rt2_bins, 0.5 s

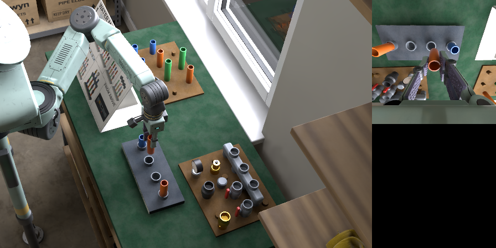R 573 -101 887, 0 0 -100, 2 100 0, 24. Base. Camera 121 -1113 2431, 30 53 -79, 91 -40 8

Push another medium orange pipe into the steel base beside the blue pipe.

0 123 122 127 128 128 128 252 128 128 128
